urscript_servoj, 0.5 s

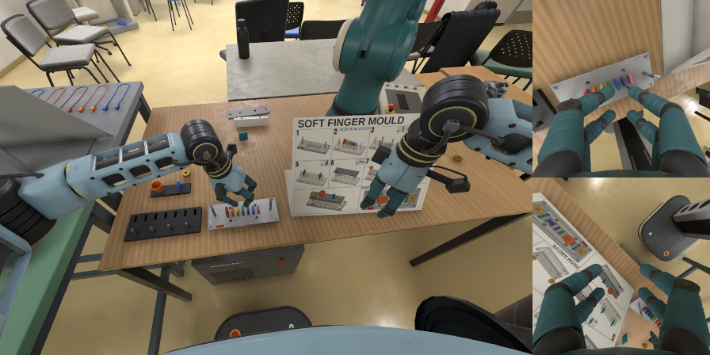R joints 77 85 -66 137 -83 98 97, 328 -284 210, 0 0 -100, -72 69 0, 48, tips 19 -32 131, 19 32 131, -19 32 131, -19 -32 131. L joints 74 32 -84 105 -100 77 -35, 433 18 109, 1 -25 -97, -29 -93 24, 16, tips 19 16 131, 19 -16 131, -19 -15 131, -19 16 131. Torso joints 649. Base. Camera 127 -11 591, 60 -8 -79, -13 -99 0
servoj([1.3379, 1.4794, -1.1573, 2.3976, -1.4484, 1.7070, 1.6870]) # right
rq_move(146) # right
set_thumb([0.019, -0.032, 0.131]) # right
set_index([0.019, 0.032, 0.131]) # right
set_middle([-0.019, 0.032, 0.131]) # right
set_ring([-0.019, -0.032, 0.131]) # right
servoj([1.2912, 0.5519, -1.4576, 1.8305, -1.7441, 1.3475, -0.6116]) # left
rq_move(218) # left
set_thumb([0.019, 0.016, 0.131]) # left
set_index([0.019, -0.016, 0.131]) # left
set_middle([-0.019, -0.015, 0.131]) # left
set_ring([-0.019, 0.016, 0.131]) # left
set_torso([0.649])
set_base([0.000, 0.000, 0.0000])

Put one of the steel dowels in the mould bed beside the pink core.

rq_move(145) # right
servoj([1.2575, 0.6653, -1.4118, 1.9038, -1.7730, 1.4313, 0.3448]) # left
rq_move(215) # left
set_thumb([0.019, 0.017, 0.131]) # left
set_index([0.019, -0.017, 0.131]) # left
set_middle([-0.019, -0.016, 0.131]) # left
set_base([0.000, 0.000, -0.0003])
